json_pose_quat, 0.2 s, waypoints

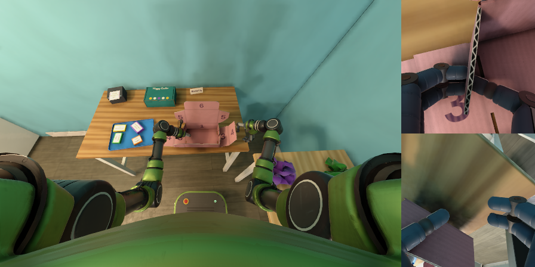R 523 -267 60, 2 32 -95, -73 -64 -23, 46, tips 0 -32 130, 12 31 131, -12 31 131. L 568 118 8, 45 -16 -88, -34 -94 0, 0, tips 0 7 127, 12 -8 129, -12 -8 129. Base. Head 0 61. Camera 98 -1 848, 49 0 -87, 0 -100 0
{"right": {"position": [0.523, -0.267, 0.060], "rotation": [0.154, -0.904, 0.395, 0.056], "gripper": 0.046, "thumb": [0.000, -0.032, 0.130], "index": [0.012, 0.031, 0.131], "middle": [-0.012, 0.031, 0.131]}, "left": {"position": [0.568, 0.118, 0.008], "rotation": [0.042, 0.955, -0.166, 0.242], "gripper": 0.000, "thumb": [0.000, 0.007, 0.127], "index": [0.012, -0.008, 0.129], "middle": [-0.012, -0.008, 0.129]}, "base": [0.000, 0.000, 0.000], "head": [0.000, 1.060]}

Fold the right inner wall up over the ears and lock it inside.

{"right": {"position": [0.524, -0.268, 0.056], "rotation": [0.148, -0.904, 0.396, 0.064], "gripper": 0.048, "thumb": [0.000, -0.034, 0.130], "index": [0.012, 0.032, 0.130], "middle": [-0.012, 0.033, 0.131]}, "left": {"position": [0.567, 0.118, 0.001], "rotation": [0.046, 0.956, -0.165, 0.239], "thumb": [0.000, -0.001, 0.123], "index": [0.012, -0.001, 0.126], "middle": [-0.012, -0.001, 0.126]}, "head": [-0.003, 1.060]}
